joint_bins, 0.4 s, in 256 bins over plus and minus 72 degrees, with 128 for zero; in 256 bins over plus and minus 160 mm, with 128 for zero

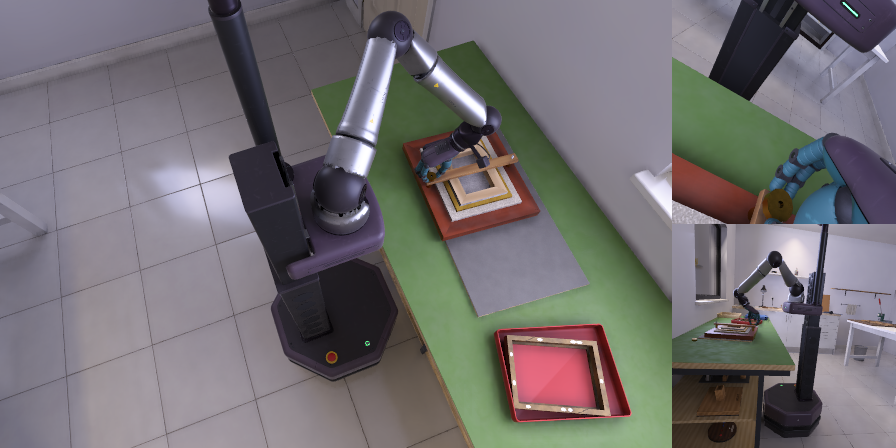R joints -48 64 -50 99 52 85 164, 384 100 917, 0 0 -100, -98 20 0, 22, tips 14 27 124, 24 63 125, 7 64 125, -10 43 56, -22 41 51. Torso joints 783. Base. Camera -83 -459 1989, 12 43 -90, 94 -35 -4

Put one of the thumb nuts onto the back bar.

117 129 128 126 109 121 103 71 126 111 132 129 138 131 129 135 130 128 128 128 128 128 128 128 128 128 128
